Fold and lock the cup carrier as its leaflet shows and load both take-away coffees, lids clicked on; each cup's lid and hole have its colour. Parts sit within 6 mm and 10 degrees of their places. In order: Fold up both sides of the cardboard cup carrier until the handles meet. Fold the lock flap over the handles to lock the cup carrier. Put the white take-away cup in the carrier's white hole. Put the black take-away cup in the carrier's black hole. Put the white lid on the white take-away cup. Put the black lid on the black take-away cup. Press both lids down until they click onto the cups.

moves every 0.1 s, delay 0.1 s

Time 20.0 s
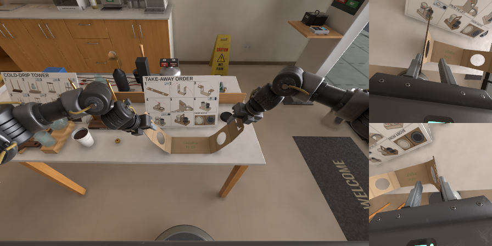C550 R555640364471593522595530498032e620568309 L460639356528587541595470498032e382578310 E500550

R504500500500500499475 L497502500500500501475
R505500499500500499500 L496502500500499501500
R504500500500500499500 L497502500
R503501500500500499500 L499501499501500501500
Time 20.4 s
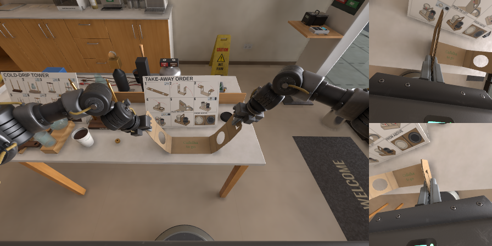C550 R557640364472594522596529498002e620568309 L459640356526587542596472499002e382578309 E500550

hold
L500500500
L500500500500501500500
hold
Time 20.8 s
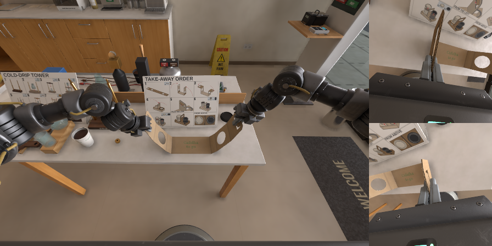C550 R558640364473594522596528499001e621568309 L458641356525587542596472499001e382578310 E500550

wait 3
L500499499
R500499499 L500499498
hold
hold
